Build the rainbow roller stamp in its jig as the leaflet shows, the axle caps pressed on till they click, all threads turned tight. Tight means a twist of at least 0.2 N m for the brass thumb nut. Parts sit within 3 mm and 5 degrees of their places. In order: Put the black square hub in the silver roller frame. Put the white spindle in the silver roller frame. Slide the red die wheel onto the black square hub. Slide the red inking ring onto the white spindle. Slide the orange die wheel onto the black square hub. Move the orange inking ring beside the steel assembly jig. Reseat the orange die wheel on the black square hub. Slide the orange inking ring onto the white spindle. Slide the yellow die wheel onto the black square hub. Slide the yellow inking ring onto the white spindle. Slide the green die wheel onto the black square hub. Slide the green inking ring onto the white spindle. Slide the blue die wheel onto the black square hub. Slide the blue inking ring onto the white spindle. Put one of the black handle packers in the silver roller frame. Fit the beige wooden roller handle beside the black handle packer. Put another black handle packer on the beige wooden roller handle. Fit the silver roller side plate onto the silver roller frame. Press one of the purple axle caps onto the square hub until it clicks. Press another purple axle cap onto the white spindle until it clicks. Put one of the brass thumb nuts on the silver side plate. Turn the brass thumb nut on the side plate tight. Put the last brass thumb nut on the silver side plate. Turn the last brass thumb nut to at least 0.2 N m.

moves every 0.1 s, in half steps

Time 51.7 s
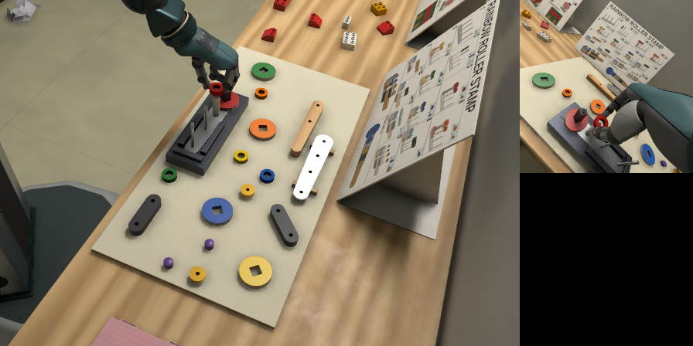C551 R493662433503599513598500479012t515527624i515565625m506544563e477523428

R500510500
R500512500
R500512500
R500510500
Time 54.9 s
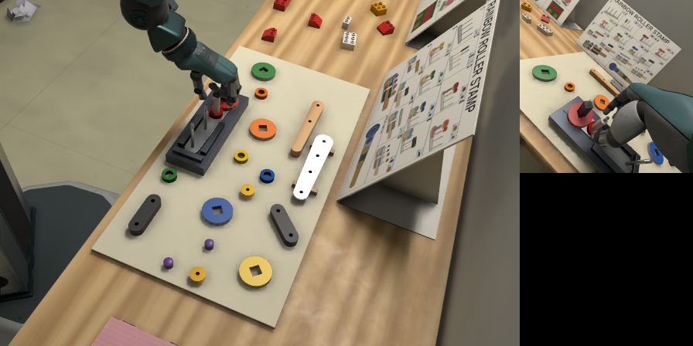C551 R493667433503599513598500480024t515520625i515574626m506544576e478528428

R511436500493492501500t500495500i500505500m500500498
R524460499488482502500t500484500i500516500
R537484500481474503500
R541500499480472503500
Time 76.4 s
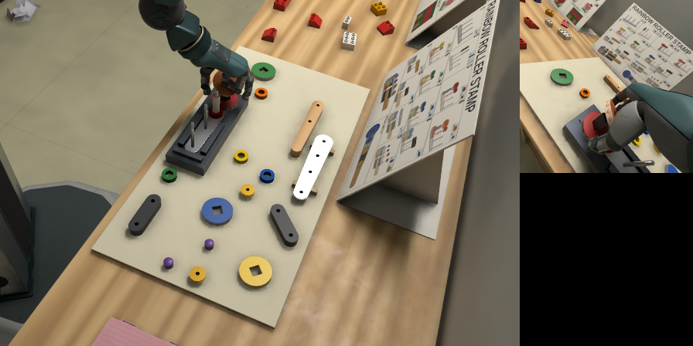C551 R497673442501599511600500491043t515507625i515586626m506545563e479534436

Rm500499511
R497506501500500500500m500500510
Rm499501510
Rm499501511
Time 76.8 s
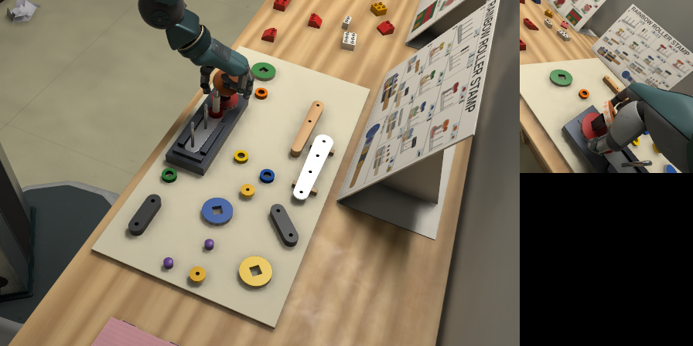C551 R498673442501599511600500491044t515506625i515586626m506543569e479533435

R497504503m499502512
R497496503m500502512
R497476503m500502511
R497450501
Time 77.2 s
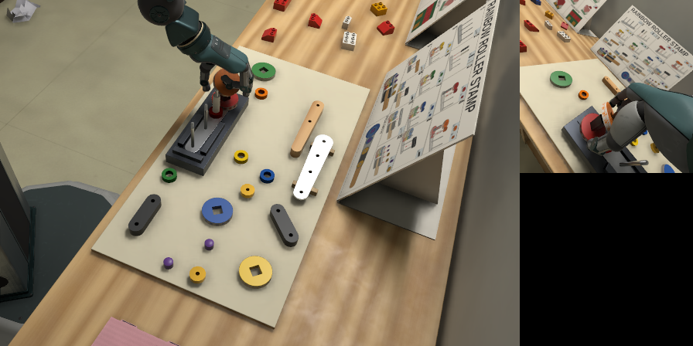C551 R497670442501599511600500491044t515506625i515586626m506545582e478530436

R505440504500498500500m500499498
R511448509498496499500m500499493
R527472519496490500500t500511500i500489500m500498492
R545500533493482501500m500499495
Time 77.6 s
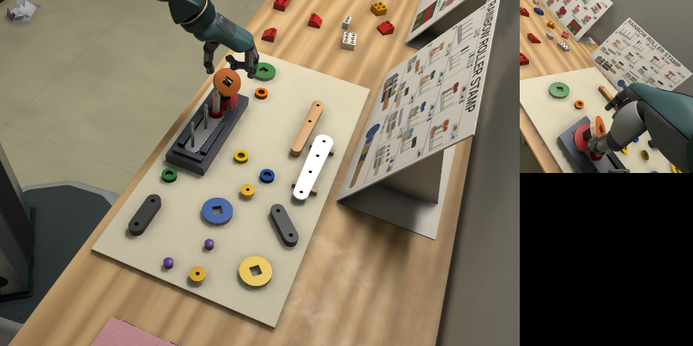C551 R500660444501600510600500495040t515509625i515584626m506544577e476520437

R560524544489476500500t500505500i500495500
R569538549489474500500t500499500i500502500m500500498
R560546544489476500500t500508499i500493499m500500497
R543552532492482499500t501510499i501490499m500500497
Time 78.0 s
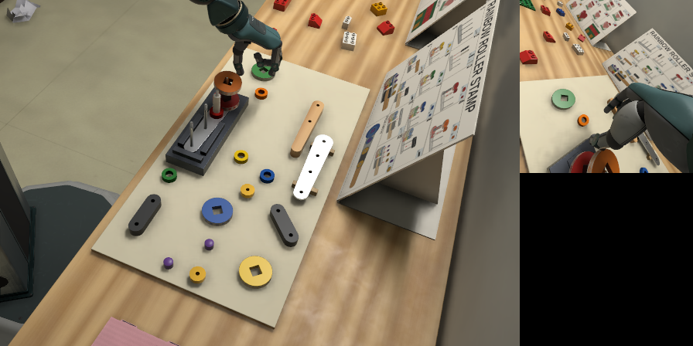C551 R513667453499600502599501513030t515515625i515577626m506544573e477527443

R526548521496490499500t501510499i501490499m500500497
R511536511t500498500i500503500m500500502
R501522503m500500502
Rm500500502
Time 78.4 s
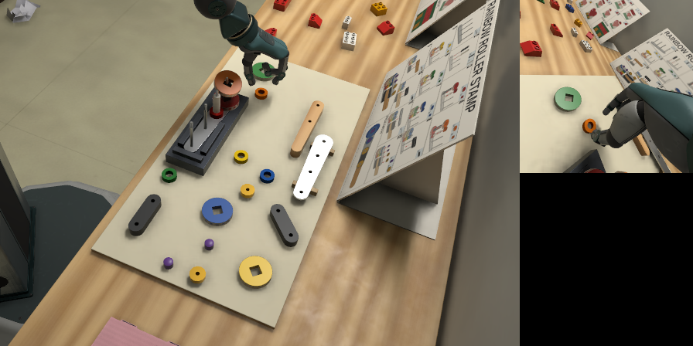C551 R516675456499600500598501517023t515520624i516573625m506543573e478535445

R500502500m500500501
hold
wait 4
R500508500
R499516502
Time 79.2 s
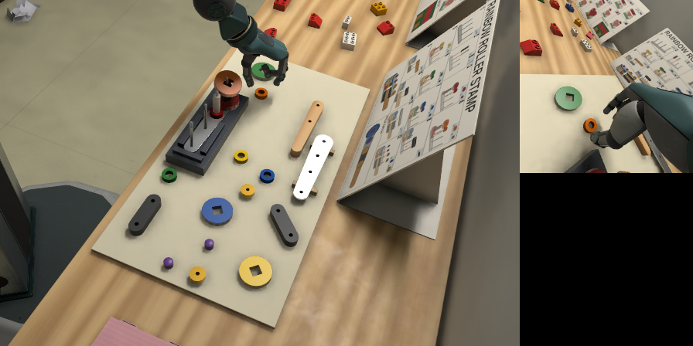C551 R516676456500600500599500517026t515518624i516575625m506543574e478536445

R498526506500498500500
R500532506t500505500i500496500
R498530506
R499520504i500496500
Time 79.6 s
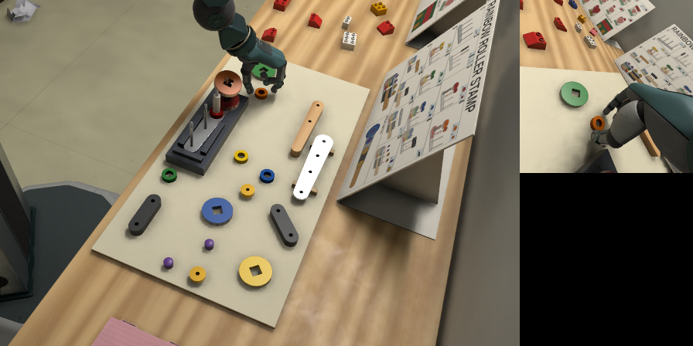C551 R516682457499600500598501518021t515522624i516572625m506543574e478542446

R499510502t500504500i500496500
hold
Rt500503500i500496500
Rt499503500i499496500
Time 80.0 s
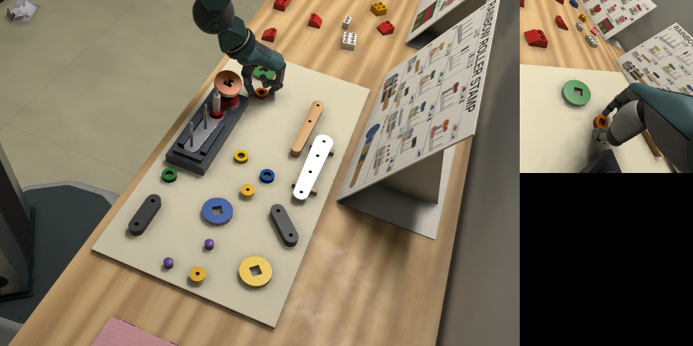C551 R516684457500600500598500518016t516525624i516569625m506543574e478543446

Rt499503500i499496500
Rt500504500i500496500
Rt501502499i501497499
Rt501505498i501494498m500500497
